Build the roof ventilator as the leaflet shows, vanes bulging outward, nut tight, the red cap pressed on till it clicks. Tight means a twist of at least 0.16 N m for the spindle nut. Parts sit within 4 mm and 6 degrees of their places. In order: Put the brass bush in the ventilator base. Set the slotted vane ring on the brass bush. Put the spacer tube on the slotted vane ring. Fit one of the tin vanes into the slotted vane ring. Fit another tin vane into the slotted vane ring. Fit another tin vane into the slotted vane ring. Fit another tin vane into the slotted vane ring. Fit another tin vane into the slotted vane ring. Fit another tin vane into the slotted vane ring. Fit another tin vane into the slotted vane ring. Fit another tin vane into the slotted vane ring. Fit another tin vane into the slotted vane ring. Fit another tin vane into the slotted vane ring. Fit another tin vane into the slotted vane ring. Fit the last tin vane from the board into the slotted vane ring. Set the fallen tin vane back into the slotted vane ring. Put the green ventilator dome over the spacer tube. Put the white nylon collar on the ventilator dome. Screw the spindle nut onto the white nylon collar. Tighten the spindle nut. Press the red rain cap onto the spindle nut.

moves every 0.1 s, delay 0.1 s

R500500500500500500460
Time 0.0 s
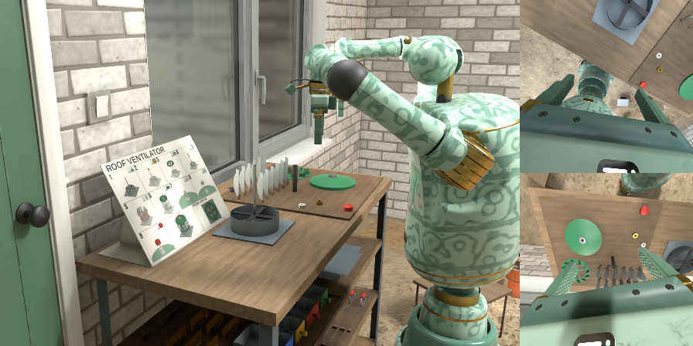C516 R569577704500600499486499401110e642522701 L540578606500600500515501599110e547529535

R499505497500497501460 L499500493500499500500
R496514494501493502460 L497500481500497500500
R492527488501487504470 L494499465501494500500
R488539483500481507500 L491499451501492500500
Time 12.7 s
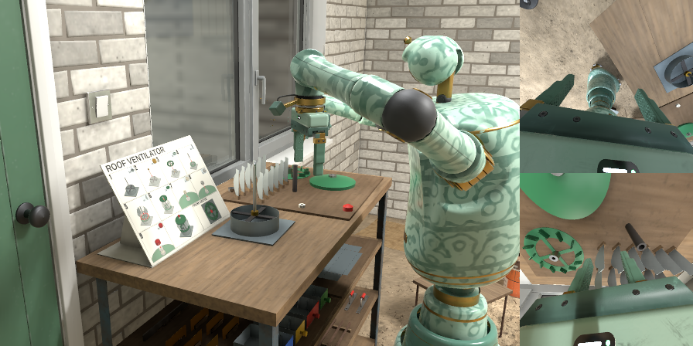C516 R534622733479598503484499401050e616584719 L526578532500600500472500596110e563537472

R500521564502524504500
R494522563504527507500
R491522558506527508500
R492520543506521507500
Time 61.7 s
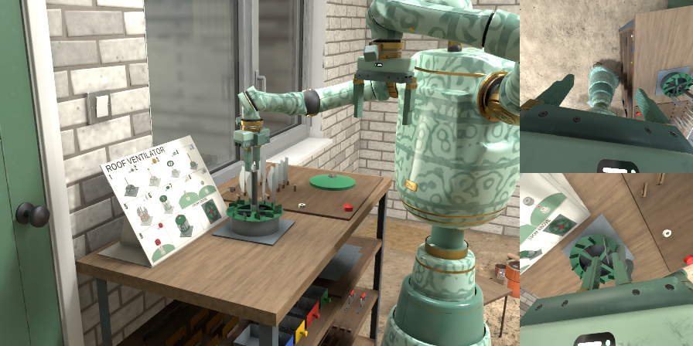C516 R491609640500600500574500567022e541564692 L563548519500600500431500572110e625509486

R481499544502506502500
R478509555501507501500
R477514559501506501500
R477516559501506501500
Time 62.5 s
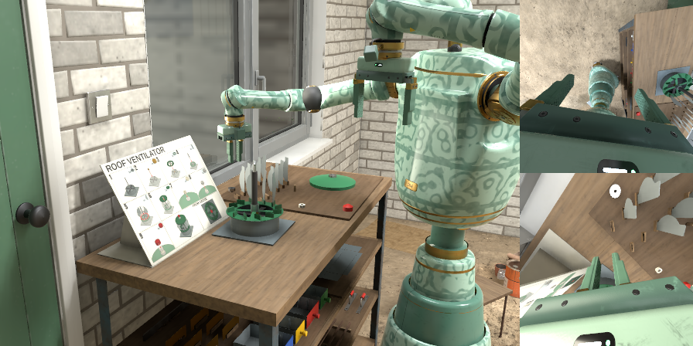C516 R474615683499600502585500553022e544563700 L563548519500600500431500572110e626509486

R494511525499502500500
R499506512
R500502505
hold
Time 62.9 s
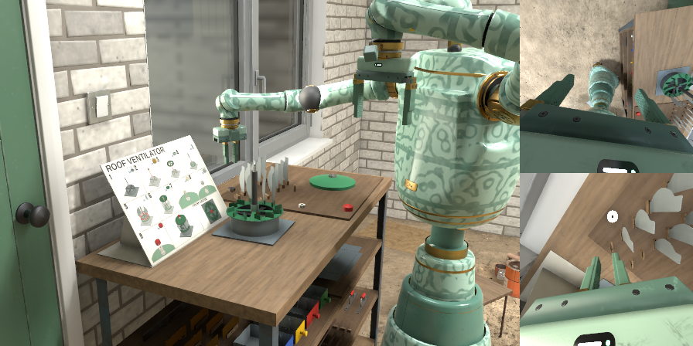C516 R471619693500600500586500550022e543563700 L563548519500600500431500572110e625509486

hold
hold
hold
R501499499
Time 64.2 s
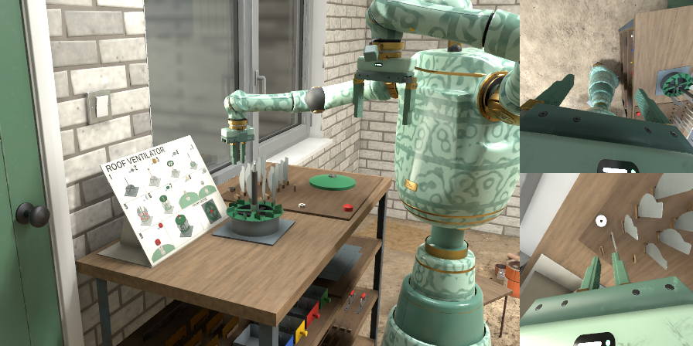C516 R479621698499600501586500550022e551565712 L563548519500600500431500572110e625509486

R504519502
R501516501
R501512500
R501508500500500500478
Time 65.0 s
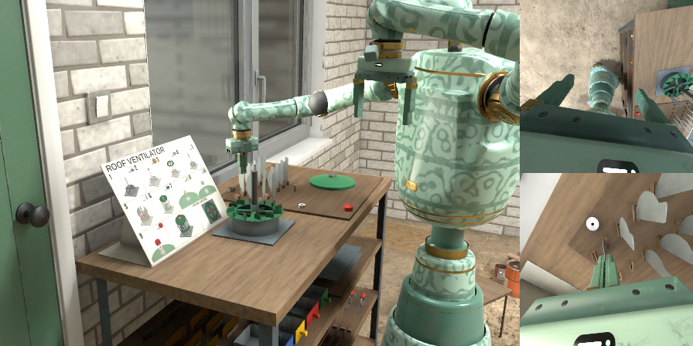C516 R481630699500600500586500551001e552568711 L563548519500600500431500572110e625509486

R500492500
R500483499
R499476496500499501500
R499474490500496501500
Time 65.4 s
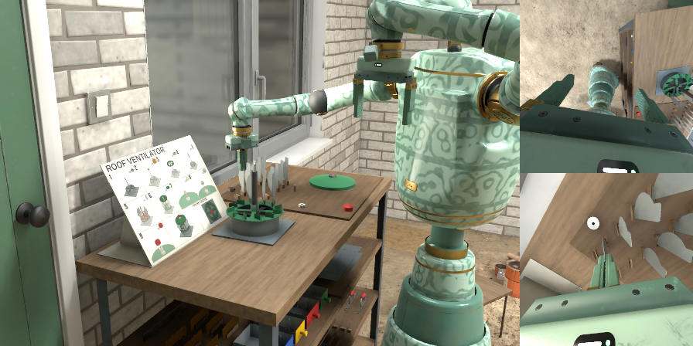C516 R481625698500600501586500551001e552566712 L563548519500600500431500572110e625509486

R498479473501491501500
R497484455502486501500
R496485441503482502500
R495482437503480503500
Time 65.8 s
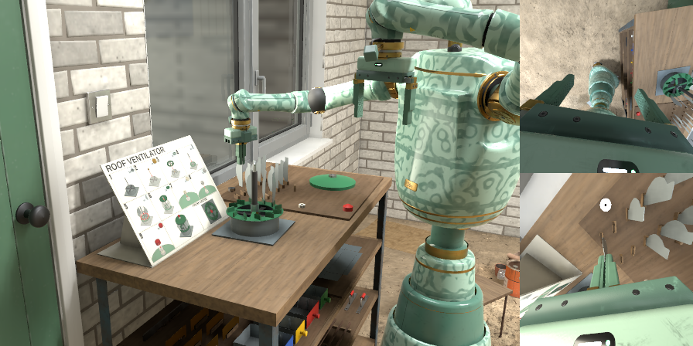C516 R480618685498600502577500563001e550565710 L563548519500600500431500572110e625509486

R495481435503479503500
R496481435503479504500
R496483435504479506500
R497486438503480505500
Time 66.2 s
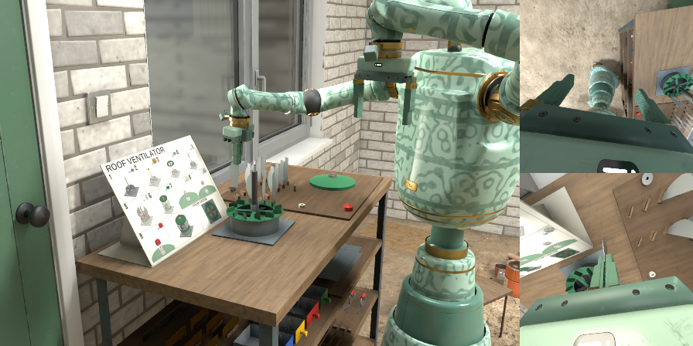C516 R478609654490599506552500586001e541565694 L563548519500600500431500572110e625509486

R506488446499482498500
R514490458495485490500
R514501475495490489500
R509512488497495493500
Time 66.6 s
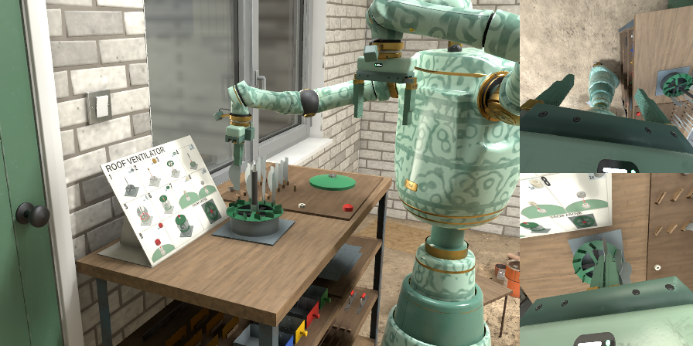C516 R481606636497600501532500595001e538564682 L563548519500600500431500572110e625509486

R505512496499499496500
hold
hold
hold
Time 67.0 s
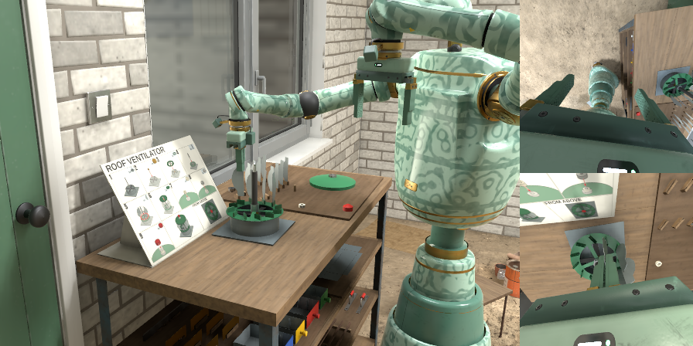C516 R483609635500600500531500595001e538565681 L563548519500600500431500572110e625509486

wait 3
R501499501
hold
hold
R500500500
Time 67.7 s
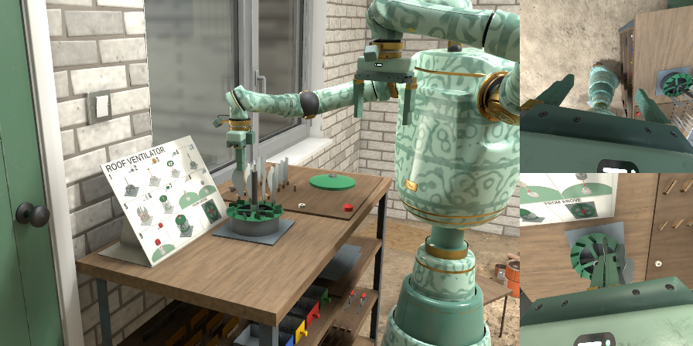C516 R483609635500600500531500595001e538565681 L563548519500600500431500572110e625509486

hold
R500502500500499500500
R499504500
R500505500500499500500
R500505500
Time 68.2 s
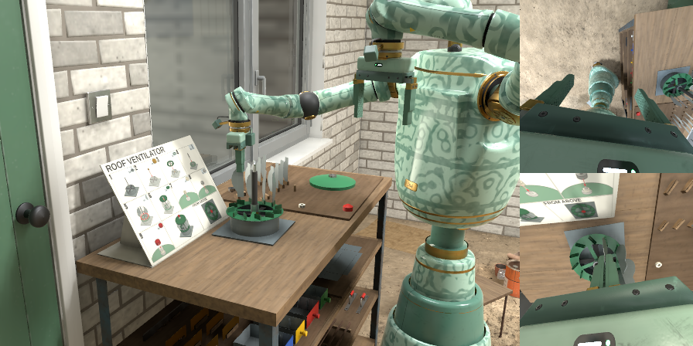C516 R482611635501600500530500595001e538566680 L563548519500600500431500572110e625509486

R500505501
R500506501
R501506500
R501506500
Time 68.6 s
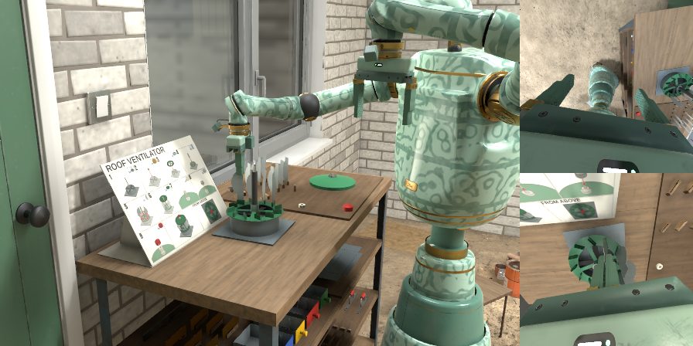C516 R482613636501600500530500596001e538566680 L563548519500600500431500572110e625509486

R501505500
R501504500
R500503500
R500501500
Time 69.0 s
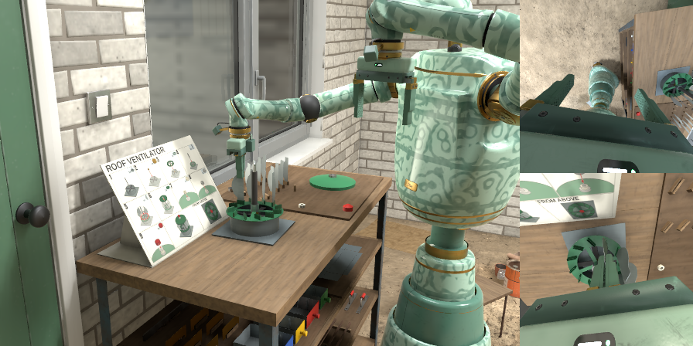C516 R482616635501600500530500596001e539568680 L563548519500600500431500572110e625509486

hold
hold
R506499504499509501500
R511499507499519501500
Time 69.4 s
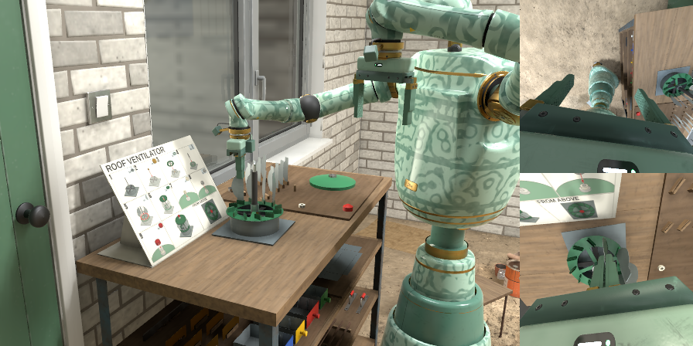C516 R483616636500600500534500594001e539568682 L563548519500600500431500572110e625509486

R515500509500526500500
R517500507500527500500
R515500505500523500500
R512499503500518500500
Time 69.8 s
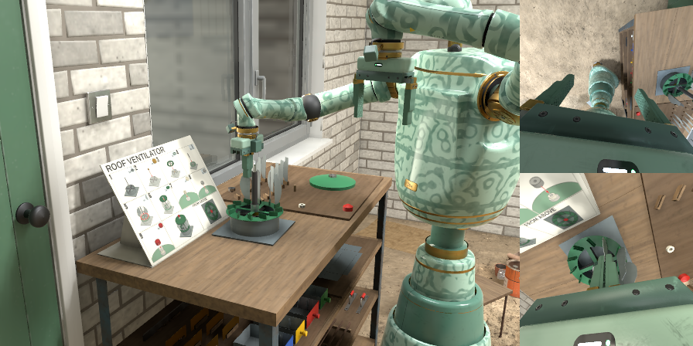C516 R489616639499600500565501576001e541568690 L563548519500600500431500572110e625509486

R509500502500513499500
R506500501500509499521
hold
R501499500
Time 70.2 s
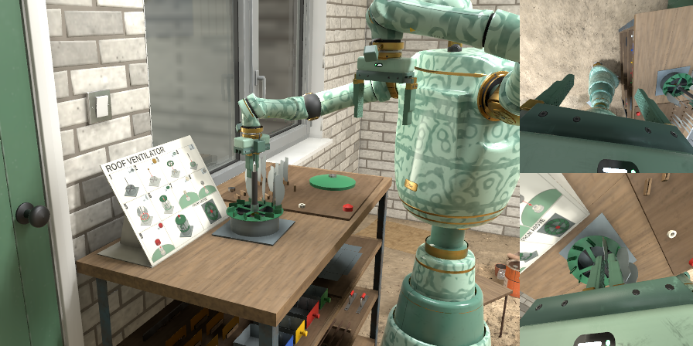C516 R492616639500600500575500566022e542568692 L563548519500600500431500572110e625509486

hold
R501498500
R500489500
R500480501
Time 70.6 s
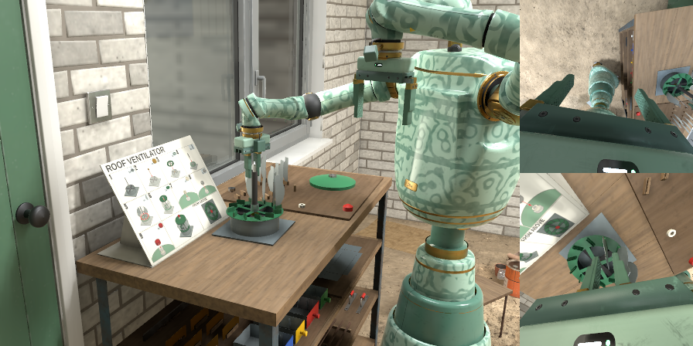C516 R492614639500600500575500566022e541567692 L563548519500600500431500572110e625509486

R501475504
R502477511500501500500
R504489527500503500500
R505502543500504500500
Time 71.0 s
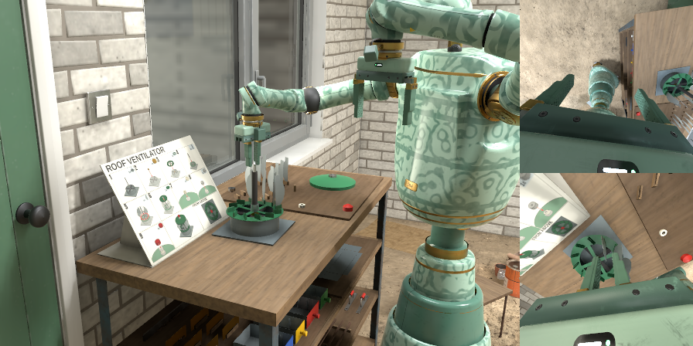C516 R492606644500600500576500565022e542562697 L563548519500600500431500572110e625509486

R506510555500505500500
R505513560500506500500
R505515562500506500500
R505516561500506500500
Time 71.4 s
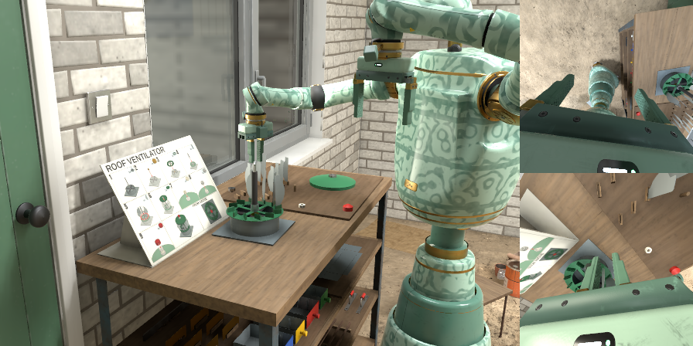C516 R494610665499600500580501559022e549563710 L563548519500600500431500572110e625509486

R505516560500506500500
R504515555500506500500
R505512541500505500500
R506510527
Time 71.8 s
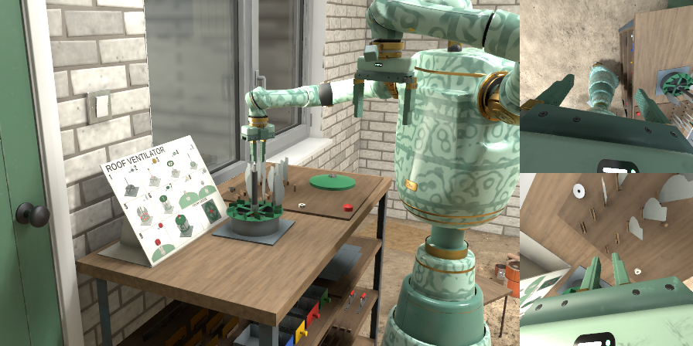C516 R496617689499600499585501552022e559562722 L563548519500600500431500572110e626509486

R504506512
hold
hold
hold
hold
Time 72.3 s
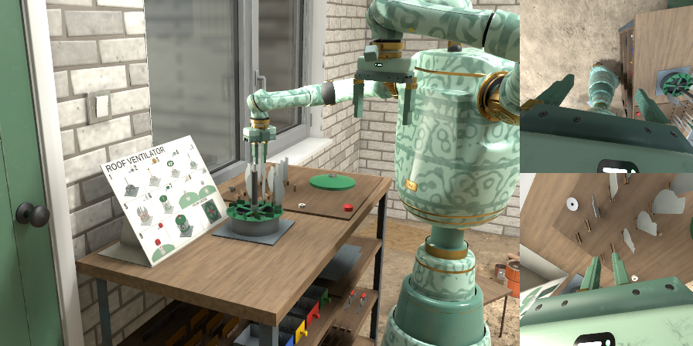C516 R497619693499600500586501551022e563561726 L563548519500600500431500572110e625509486

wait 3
R509500504
R517501509
R522503513500501500500
R522506513
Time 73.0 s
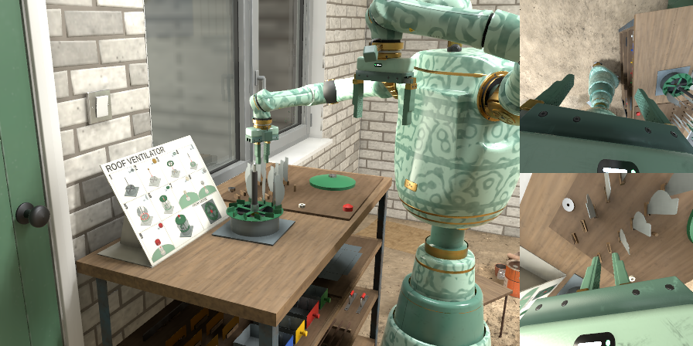C516 R501620696499600500586501551022e567558730 L563548519500600500431500572110e625509486

R518512510
R511517506
R505519503
R501516501
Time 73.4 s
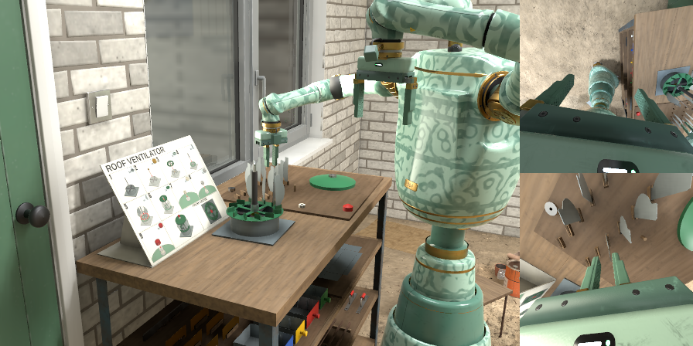C516 R508626699499600500586501551022e571557733 L563548519500600500431500572110e625509486

R500512500
R500507500500500500478
hold
R500501500
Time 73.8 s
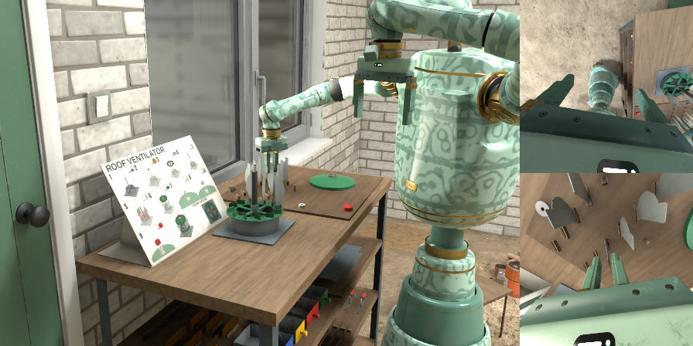C516 R508630699500600499586501550004e571558732 L563548519500600500431500572110e625509486

hold
R500500500
R500493500
R499485499
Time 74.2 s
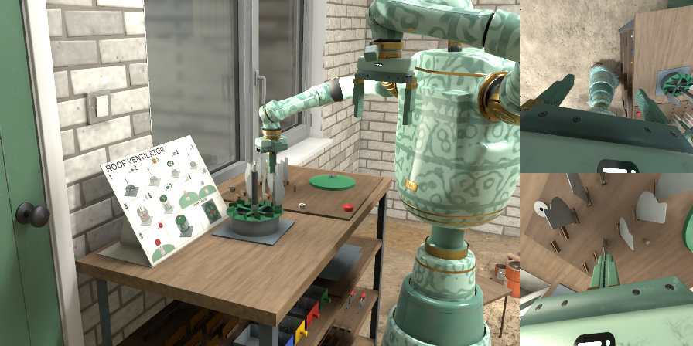C516 R508629700500600500586500551001e571558732 L563548519500600500431500572110e625509486

R498477497500499501500
R496474492501498501500
R489478479503493502500
R480483464506488504500
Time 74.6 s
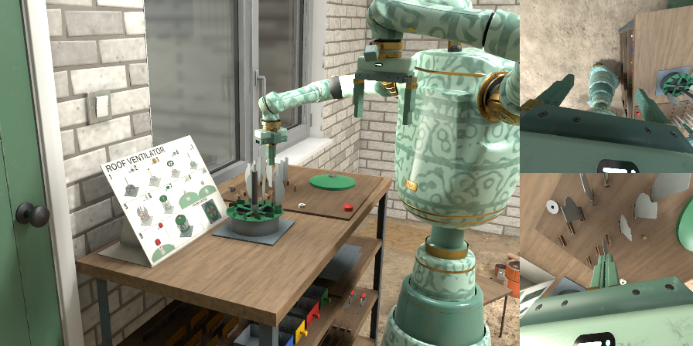C516 R506620696498600502584500554001e569557731 L563548519500600500431500572110e625509486

R473485453507484505500
R470483448507483506500
R469482446507482507500
R469483444506481507500
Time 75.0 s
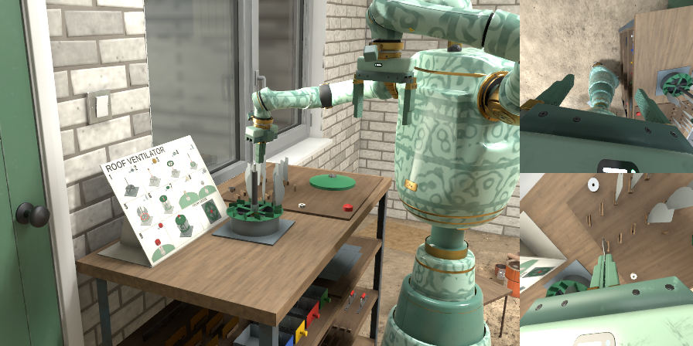C516 R494613675489599510568500573001e555564717 L563548519500600500431500572110e625509486

R469484445505481507500
R469483445505481507500
R473485446503482506500
R479489447500483502500
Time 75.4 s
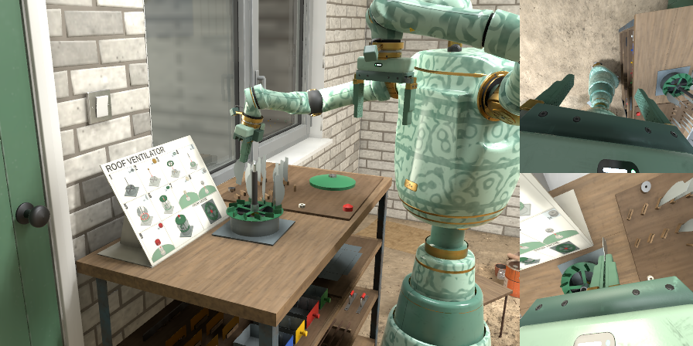C516 R482607655478597513549500587001e546566702 L563548519500600500431500572110e625509486

R494494454495486490500
R509498462492488480500
R512506476493492482500
R509514489496497489500
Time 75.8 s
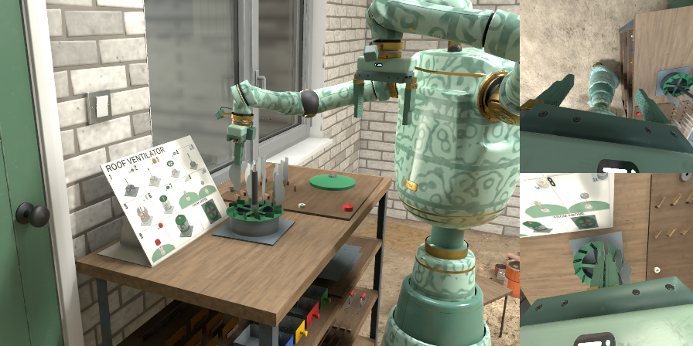C516 R481605637493600503531500595001e538564684 L563548519500600500431500572110e625509486

R505512497
R502504499499500499500
hold
hold
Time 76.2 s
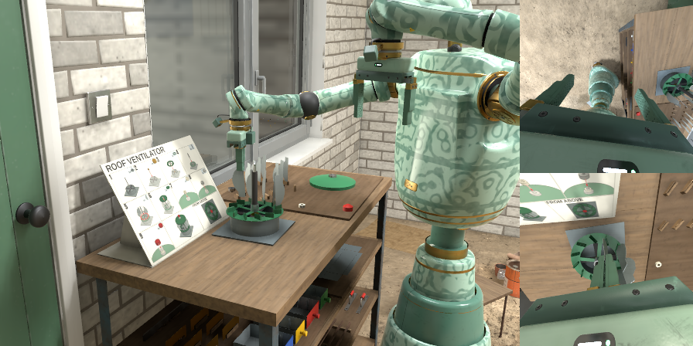C516 R483609635500600500529500596001e538565681 L563548519500600500431500572110e625509486

R500500501
hold
R500501501
R500502501
R499504501
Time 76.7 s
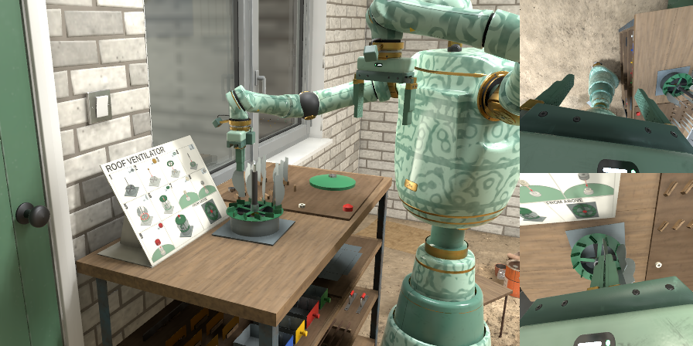C516 R482609635500600500530500596001e538565681 L563548519500600500431500572110e625509486

R500505501500499500500
R500506501
R501506500
R501506500
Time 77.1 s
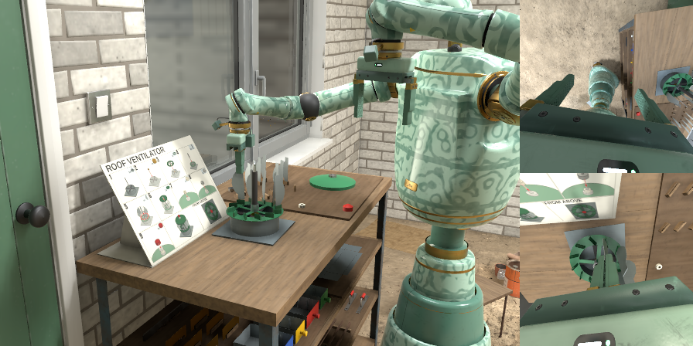C516 R482612635500600500529500596001e538566681 L563548519500600500431500572110e625509486

R501505500
R500506501
R500500500
hold
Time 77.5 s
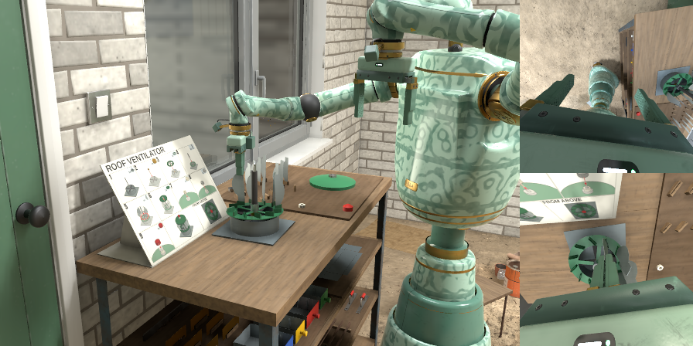C516 R482613635500600500529500596001e539567680 L563548519500600500431500572110e625509486

R500500500
hold
hold
R501499500
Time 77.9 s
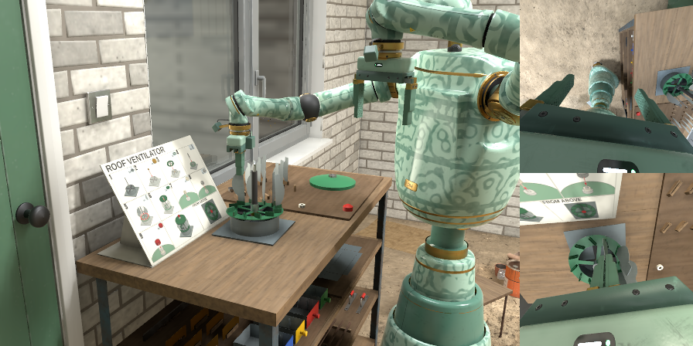C516 R482613635500600500529500596001e539567681 L563548519500600500431500572110e625509486

R500497500
R500496500
R500496501
R501495501
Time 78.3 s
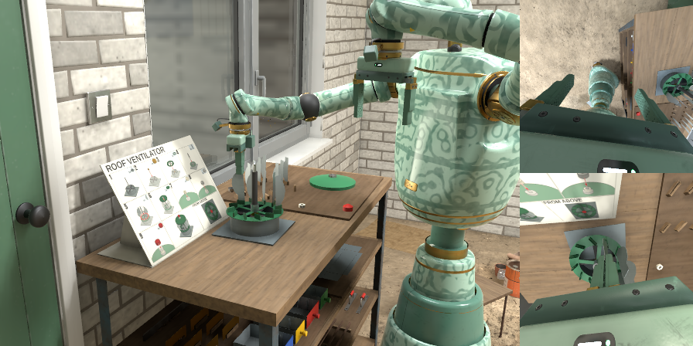C516 R482612635500600500529500596001e538567681 L563548519500600500431500572110e625509486

R501493501
hold
hold
hold
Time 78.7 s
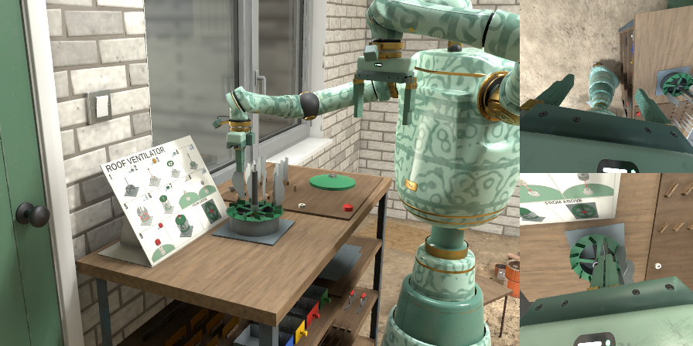C516 R482610636500600500529500596001e538566681 L563548519500600500431500572110e625509486

R500500500
R499501501500501500500
R499503501
R500505500
R501505500
R501505500
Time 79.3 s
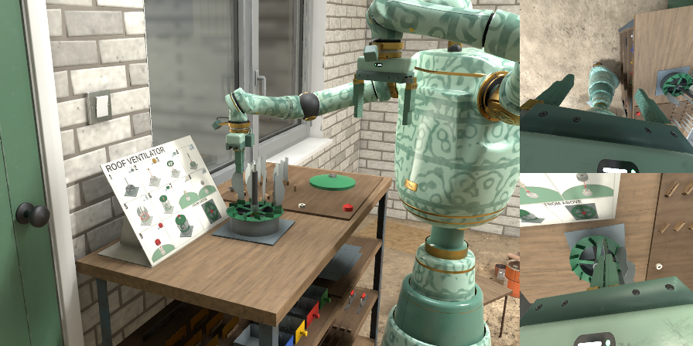C516 R482612636500600500530500596001e538566681 L563548519500600500431500572110e625509486

R500504500
R501504500
R501504500
R501505500
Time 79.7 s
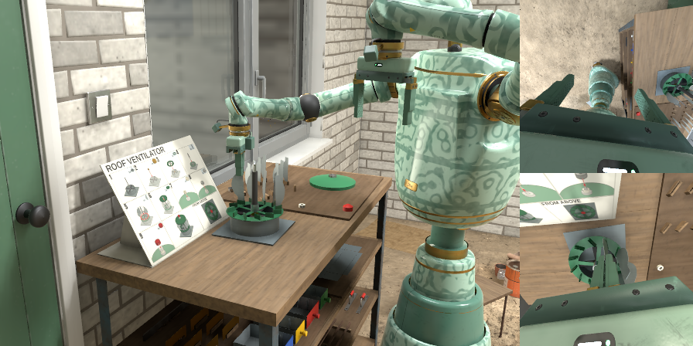C516 R482614636500600500530500596001e539568681 L563548519500600500431500572110e625509486

R502504499
hold
hold
R501500500499500499500
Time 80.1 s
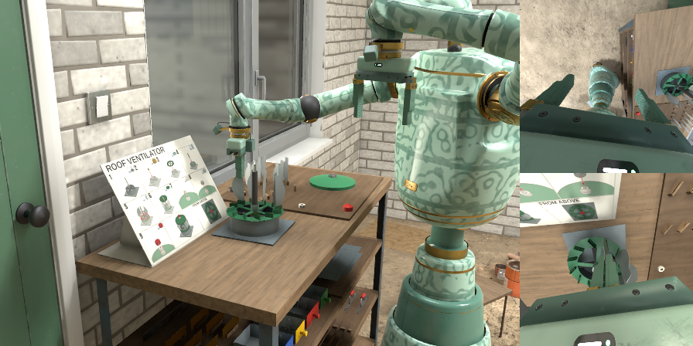C516 R482615636499600501530500596001e539568681 L563548519500600500431500572110e625509486

hold
hold
hold
R507499503500510499500
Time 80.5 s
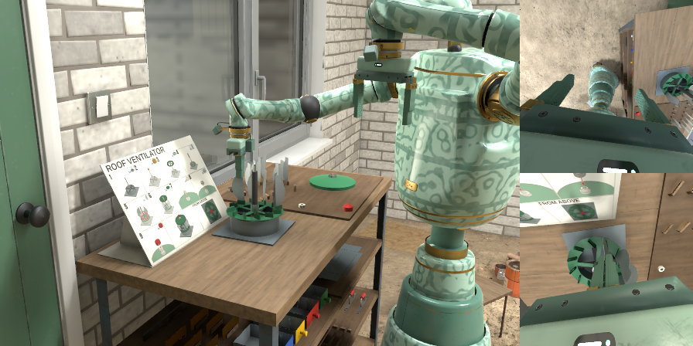C516 R482615636499600500530500595001e539568681 L563548519500600500431500572110e625509486

R512499506500520500500
R516500507499526500500
R517500507499526499500
R516499505499523499500
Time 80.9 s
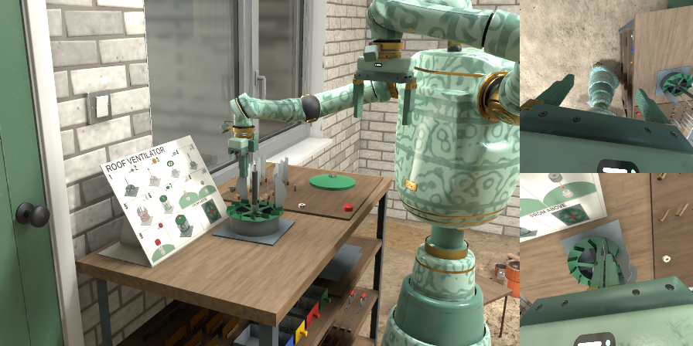C516 R487615638499600501555500583001e541568688 L563548519500600500431500572110e625509486

R513499502499519499500
R510499501499513499500
R507499500499508499521
R503500499500504500500
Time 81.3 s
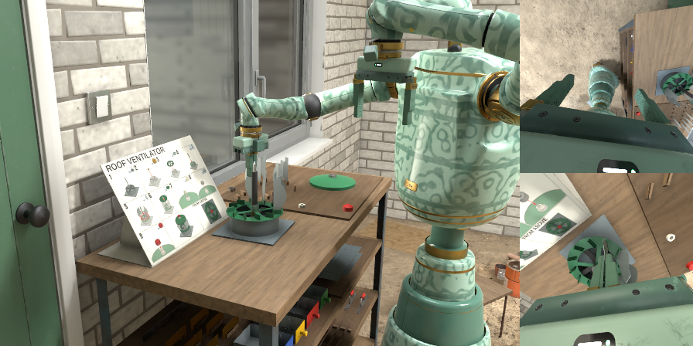C516 R491615640500600500574500568001e542568692 L563548519500600500431500572110e625509486

R501500500
hold
R500498501
R500489501
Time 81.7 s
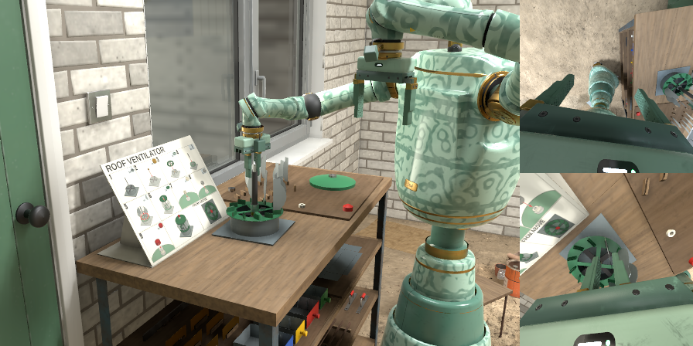C516 R492615639500600501575500566022e542568692 L563548519500600500431500572110e625509486

R500480501
R499474503
R498475509500501499500
R494486525500503499500
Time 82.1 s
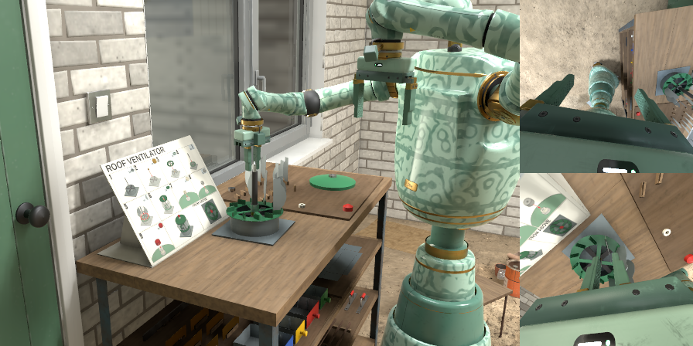C516 R491607640500600500575500566022e541563693 L563548519500600500431500572110e625509486

R490498540500504500500
R487508552500505500500
R486511558499505500500
R486514560499505500500
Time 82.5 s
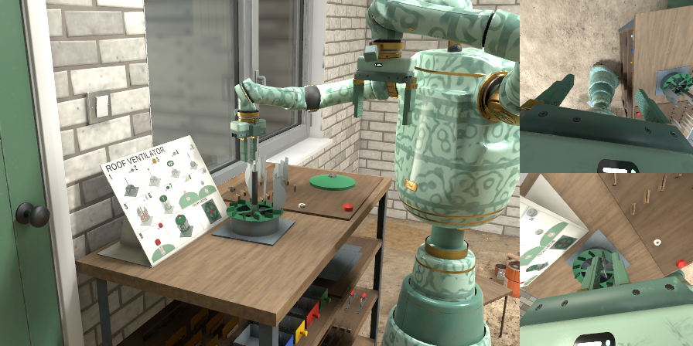C516 R487607657500600500579500561022e545562703 L563548519500600500431500572110e625509486

R485514560500505500500
R485515558501505500500
R485515559501505500500
R485513557500504500500
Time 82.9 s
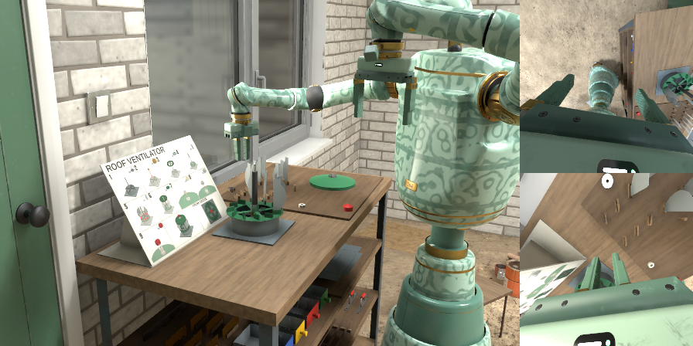C516 R481613682501600500583499555022e548563708 L563548519500600500431500572110e626509486

R487512553500504500500
R492511540500503501500
R498510525501502501500
R501505512
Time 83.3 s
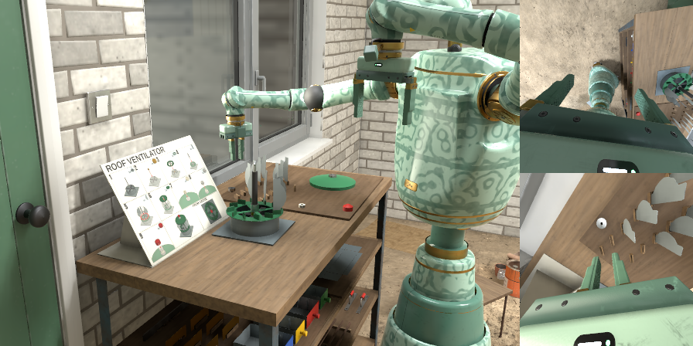C516 R476619702501600499586500551022e548563708 L563548519500600500431500572110e625509486

hold
hold
hold
R508501505
